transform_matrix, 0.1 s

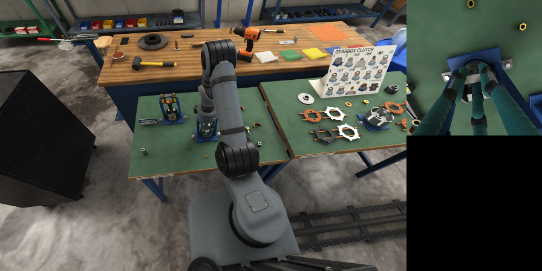R 546 72 76, -1 0 -100, -50 87 0, 26. Camera 10 160 860, 55 -7 -83, -12 -99 0
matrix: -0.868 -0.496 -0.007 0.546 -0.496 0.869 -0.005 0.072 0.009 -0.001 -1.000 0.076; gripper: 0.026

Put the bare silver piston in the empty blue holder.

matrix: -0.868 -0.496 -0.005 0.544 -0.496 0.868 -0.005 0.073 0.006 -0.002 -1.000 0.074; gripper: 0.010
